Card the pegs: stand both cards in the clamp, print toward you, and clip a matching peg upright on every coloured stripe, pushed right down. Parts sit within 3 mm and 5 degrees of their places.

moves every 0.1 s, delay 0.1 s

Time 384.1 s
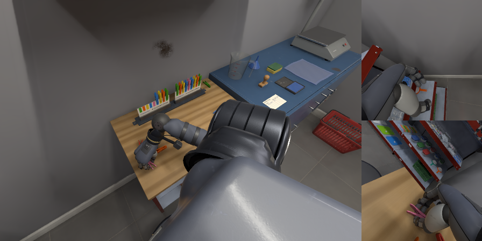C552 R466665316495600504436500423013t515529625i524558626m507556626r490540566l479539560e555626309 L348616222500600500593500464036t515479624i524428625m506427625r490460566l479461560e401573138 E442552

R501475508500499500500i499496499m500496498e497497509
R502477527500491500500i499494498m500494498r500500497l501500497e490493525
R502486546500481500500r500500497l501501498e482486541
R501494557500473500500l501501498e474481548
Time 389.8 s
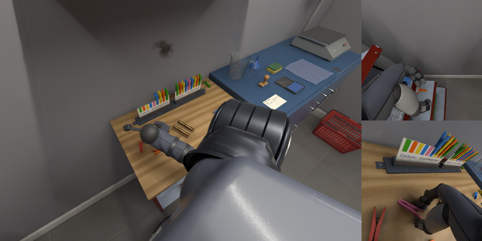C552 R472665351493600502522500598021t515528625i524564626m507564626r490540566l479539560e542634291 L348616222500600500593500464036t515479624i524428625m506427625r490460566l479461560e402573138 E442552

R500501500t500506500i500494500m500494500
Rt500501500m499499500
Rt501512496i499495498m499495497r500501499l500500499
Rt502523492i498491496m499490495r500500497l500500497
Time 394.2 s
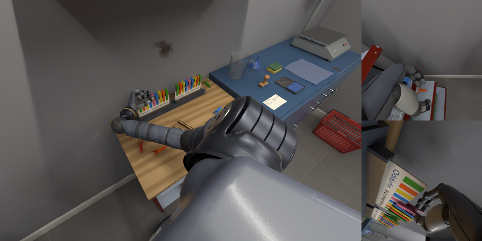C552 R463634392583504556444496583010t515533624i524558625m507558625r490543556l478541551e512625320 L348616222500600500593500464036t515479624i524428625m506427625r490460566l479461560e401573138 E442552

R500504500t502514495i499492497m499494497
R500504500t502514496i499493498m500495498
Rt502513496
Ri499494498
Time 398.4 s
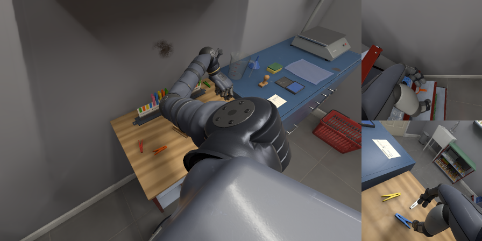C552 R556640398504600503578499437037t515521625i524573625m507573626r490540566l479540559e494600341 L348616222500600500593500464036t515479624i524428625m506427625r490460566l479461560e401573138 E442552

R509546507502504500500
R506534504
R503522501
R501511500
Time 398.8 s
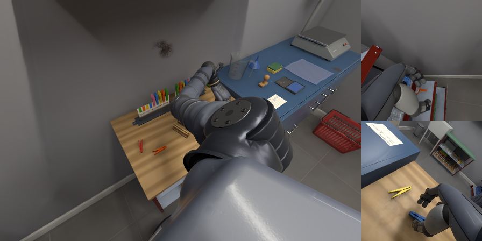C552 R559658401505600505573500432037t515521625i524573625m507573626r490540566l479540559e503603343 L348616222500600500593500464036t515479624i524428625m506427625r490460566l479461560e401573138 E442552

hold
hold
hold
R499506500t500506500i500496500m499494500
R499512500500501500500
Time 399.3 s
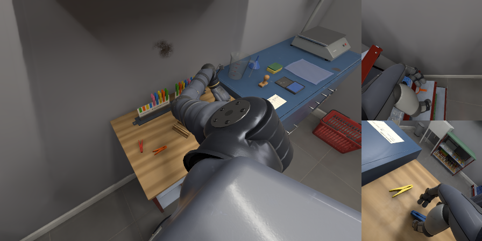C552 R559660401505600505573500432037t515521625i524573625m507573626r490540566l479540559e504604343 L348616222500600500593500464036t515479624i524428625m506427625r490460566l479461560e401573138 E442552

R500512499t500506500i500496500m500494500
R500508499t500505500i500496500m500494500
R500504500t500505500i500496500m500494500
R500501500t500505500i500495500m500494500
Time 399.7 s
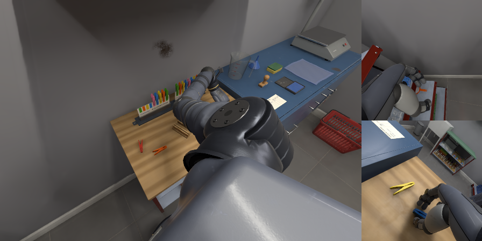C552 R559665400505600505573500431024t515527625i524568625m506566626r490540566l479540559e505605342 L348616222500600500593500464036t515479624i524428625m506427625r490460566l479461560e401573138 E442552

Rt500505500i500495500m500494500
Rt500505500i500495500m500494500
Rt500505500i500495500m500494500
Rt500501500i500495500m500499500
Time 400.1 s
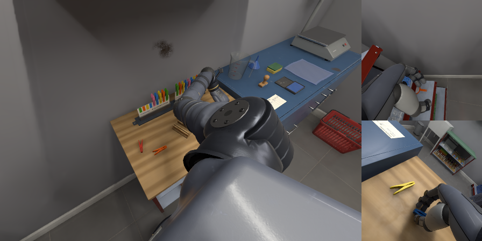C552 R559665401505600505573500431012t515533625i524562625m506559626r490540566l479540559e506605343 L348616222500600500593500464036t515479624i524428625m506427625r490460566l479461560e401573138 E442552

Ri500495500
R500500501t500500499i500495500
R501495504500497500500t500506499i500499500m500497499
R503490507500492500500t501511497i499499499m500494498r500500499l500500499
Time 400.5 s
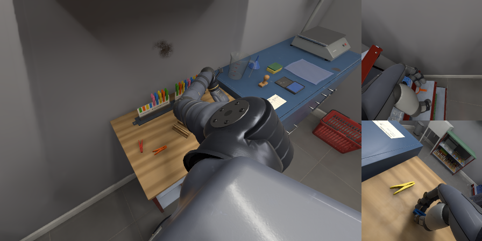C552 R559665401505600505573500431010t515533625i524557626m506558626r490540566l479540559e506604343 L348616222500600500593500464036t515479624i524428625m506427625r490460566l479461560e401573138 E442552

R505492510500485500500t502515496i499497498m500493497r500500497l500500497
R506498512500480500500i499495498m499493497
R505505510500486500500t501513496i499494498m499492497r500500497e499503497
R503510506500494500500r500500497l501501498
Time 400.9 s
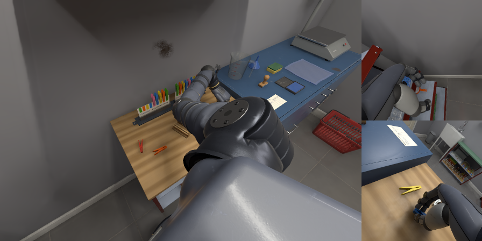C552 R561662405504600506585500448007t516535625i524558625m507557626r490540563l479540557e505606341 L348616222500600500593500464036t515479624i524428625m506427625r490460566l479461560e402573138 E442552

Rl501501498
R501502500r500500497l500501498
hold
Rr500501497l500500498
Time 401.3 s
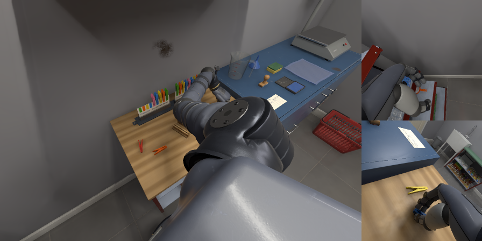C552 R562664406503600506588500452007t516535625i524557625m506557626r490540560l479541555e506606342 L348616222500600500593500464036t515479624i524428625m506427625r490460566l479461560e401573138 E442552

hold
Rt500513496l500501498
R500501501r499501498l500501498
hold
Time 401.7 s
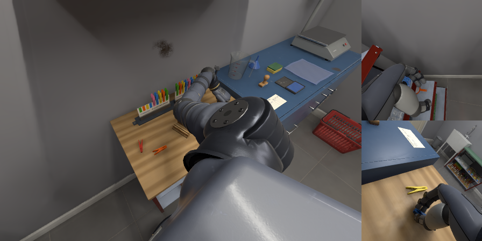C552 R562664406503600506588500452007t515535625i524557625m506557626r490541557l479541552e506606342 L348616222500600500593500464036t515479624i524428625m506427625r490460566l479461560e401573138 E442552

hold
Rt500510497i499496498m500495497r500501500
R501500501t500503499i500499499m500498499
Rt500499500i500501500m500501500r500500501
R500498500t500498500i500502500m500502500r500499500
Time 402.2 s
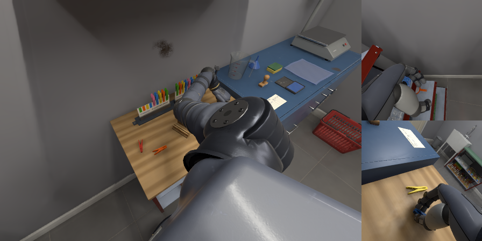C552 R562664407503600506588500452008t515535625i524558625m506557626r490542556l478542551e506606342 L348616222500600500593500464036t515479624i524428625m506427625r490460566l479461560e401573138 E442552

R500492499t500497500i500504500m500504500
R499485499t500496500i500505500m500504500
R496475493t500490500i500511501m500512500r500500503l501498502
R492471485t500489499i500511500m500513499r500499504l501498506
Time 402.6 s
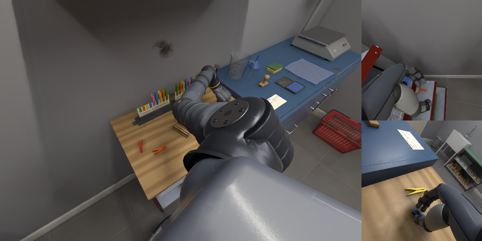C552 R562661406503600506588500452015t515531625i524561625m506561626r490541556l478542551e505605342 L348616222500600500593500464036t515479624i524428625m506427625r490460566l479461560e401573138 E442552

R488486478r500501505l500499504
R487505476m500504500r500499506l500499502
R491516484t500499500l500500502
R497517494
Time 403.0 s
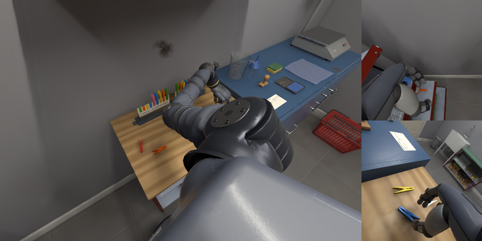C552 R557655398503600506588500452037t515521624i524572625m506573625r490541562l478540556e496608335 L348616222500600500593500464036t515479624i524428625m506427625r490460566l479461560e402573138 E442552

R501511500r500500502l500500502
Rl500500502
R500500500
hold
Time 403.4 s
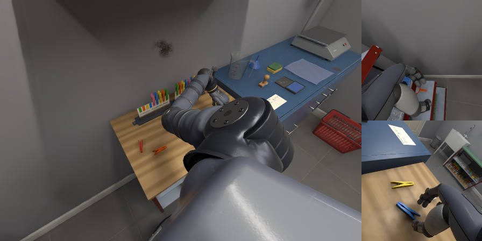C552 R556660397503600506588500452037t515521624i524572625m506573626r490540566l478539558e495609333 L348616222500600500593500464036t515479624i524428625m506427625r490460566l479461560e401573138 E442552

Rl501500501
hold
R499504501500503500500t500505500i500496500m500494500
R497510501500509500500
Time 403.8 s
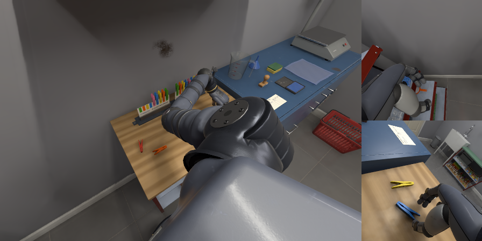C552 R556660397503600506588500452037t515521624i524572625m506573626r490540566l479539559e495609333 L348616222500600500593500464036t515479624i524428625m506427625r490460566l479461560e401573138 E442552

R496512501500510500500i500496500m500494499
R498509501t500504500i500496500m500494499
R499506501t500504500i500496500m500495500
Ri500496500m500496500
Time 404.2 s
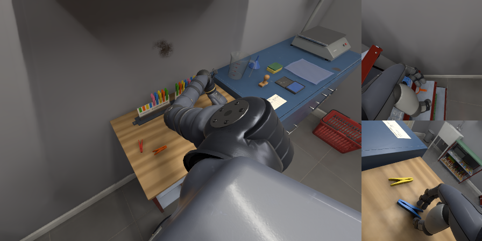C552 R555664397504600505582500443026t515526624i524568625m506566625r490540566l479539559e498608336 L348616222500600500593500464036t515479624i524428625m506427625r490460566l479461560e401573138 E442552

Rt500504500i500496500m500496500
R500501500t500504500i500496500m500496500
Rt500504500i500496500m500496500
Rt499499500i500496500m500501500
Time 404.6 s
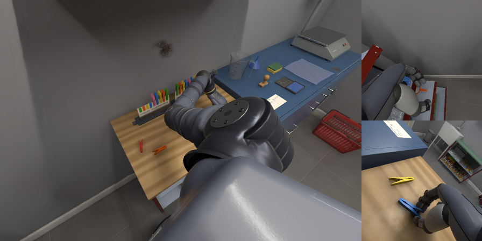C552 R555665397504600506582500443017t516530624i524562625m506561625r490540566l479539559e498608336 L348616222500600500593500464036t515479624i524428625m506427625r490460566l479461560e401573138 E442552

R500501500i500495500
Rt500508498i499498499m500497499
R499493500t502520494i499495498m499492497r500500498l500500498
R496480499t503529490i498491496m499487495r500500497
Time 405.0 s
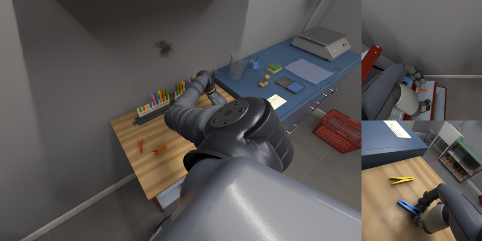C552 R555665397504600506582500443016t515529625i524559625m506561625r490540566l479539559e498609336 L348616222500600500593500464036t515479624i524428625m506427625r490460566l479461560e401573138 E442552

R492465501500497499500t503528489i498488495m499486494l500500497
R487453504499491497500i498486495m499486494r500500497e480489498
R486448512498483495500i498486495r500500497l501501498
R490448523496475492500r500500497l501501498
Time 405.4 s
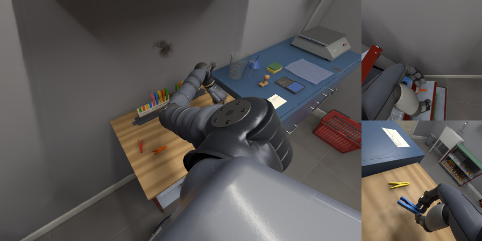C552 R551651398505600505586498448007t515536623i524559625m506558624r490540563l479540556e492606335 L348616222500600500593500464036t515479624i524428625m506427625r490460566l479461560e401573138 E442552

R492452529494469489500r500500497l500501498
R488456530492466487500
R481461526491466485500r500501497l500500498
R475466520490466484500
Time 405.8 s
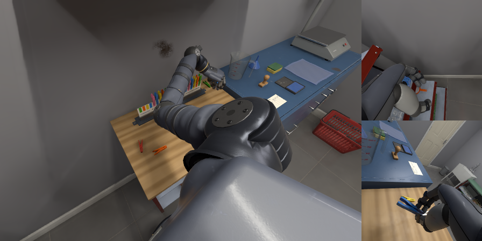C552 R547629409519598502598481491007t515536623i524558625m505557624r490540559l479541554e488604335 L348616222500600500593500464036t515479624i524428625m506427625r490460566l479461560e401573138 E442552

R470472514489467482500l500501498
R466478508488468481500r499501499l500501498e488512478
R462484503487469480500
R460490498487470479500
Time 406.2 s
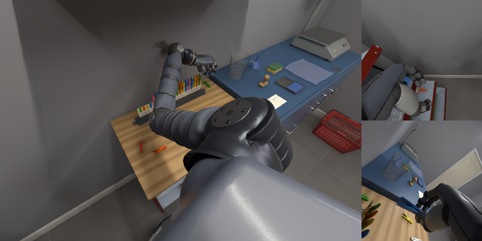C552 R535616416544590501581460542006t515536623i524558625m505557624r490541557l478541552e484607328 L348616222500600500593500464036t515479624i524428625m506427625r490460566l479461560e401573138 E442552

R458495492487471478500r500501499
R457499486487472477500i497486494e503524461
R458504480487473475500e521532464
R458509476488475474500t504520492i497488495m501490495r500501499e539536469
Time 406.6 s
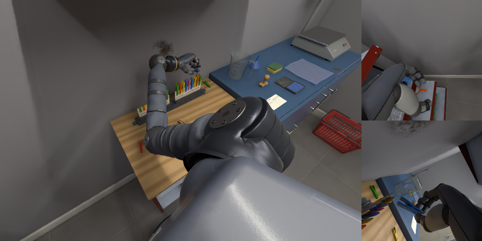C552 R518612413569572510538452579006t515536623i524558625m505557624r490542556l478542551e483616313 L348616222500600500593500464036t515479624i524428625m506427625r490460566l479461560e402573138 E442552

R458514472488476474500t504522491i497487495m501489495e548533475
R460517468488477474500e550527479
R461520464489478474500e551520485
R461522461491480473500e552514495
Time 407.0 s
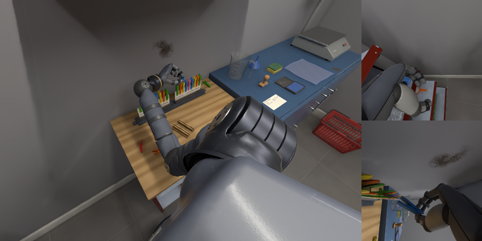C552 R499616402585543529487463592007t515536623i522558625m507557624r490543556l478542551e501630301 L348616222500600500593500464036t515479624i524428625m506427625r490460566l479461560e401573138 E442552

R460523459492481474500e547507506
R459522459492482475500e536501513
R454514467494487480500e509495519
R445501482498494490500e474491521
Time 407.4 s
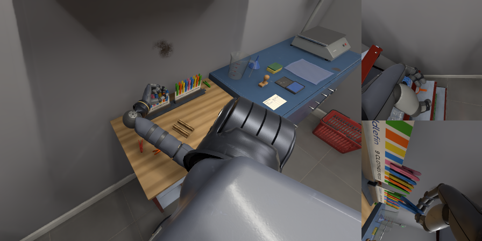C552 R481624385584514552450488585006t515536623i522558625m507557624r490543556l478542551e521634302 L348616222500600500593500464036t515479624i524428625m506427625r490460566l479461560e401573138 E442552

R441492495e455485524
R445492503500500500500e452483519
R461497509t503520492i499488495m498491495e462486511
R480504512t503522491i499486495m498489495e478491506
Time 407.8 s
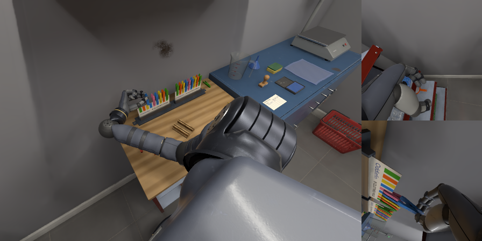C552 R457623380582506556444495583006t515536623i522558625m507557624r490543556l478542551e506628310 L348616222500600500593500464036t515479624i524428625m506427625r490460566l479461560e402573138 E442552

R494505511
R500503506t503519492i498488495m500491495
Rt502515495i498491496m500493497
hold
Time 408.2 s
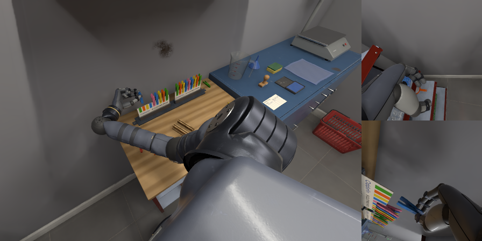C552 R451625384582507556444494583007t515536623i523558625m506556624r490543556l478542551e499625312 L348616222500600500593500464036t515479624i524428625m506427625r490460566l479461560e401573138 E442552

hold
hold
hold
R504501501498500498500t502521492i499490496m500491495
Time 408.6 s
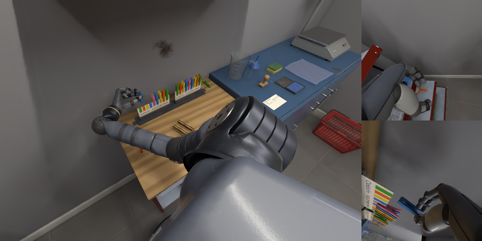C552 R451625384582507556444494583010t515533624i523558625m506557625r490543556l478542551e500625312 L348616222500600500593500464036t515479624i524428625m506427625r490460566l479461560e402573138 E442552

R507501503496500496500t502523491i499489496
R507501503496500495500m499490495
R506501502497500495500
R504501502498500496500
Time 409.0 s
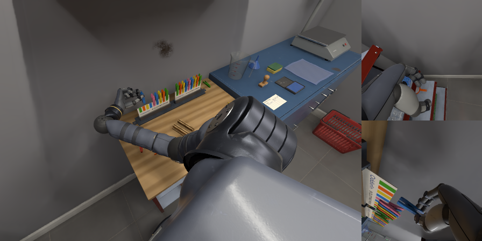C552 R453625385583505556444501583009t515534624i524558625m507557625r490543556l478542551e501626312 L348616222500600500593500464036t515479624i524428625m506427625r490460566l479461560e401573138 E442552

R503501502
R502501501499501499500
hold
hold
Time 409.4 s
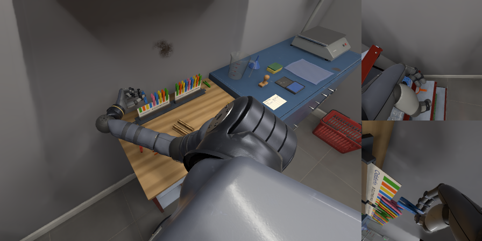C552 R455626386583503556444505583008t515534624i524558625m506557625r490543556l478542551e502626313 L348616222500600500593500464036t515479624i524428625m506427625r490460566l479461560e401573138 E442552

R507504505500500501500
R513508510499500502500
R512510509
R507511505
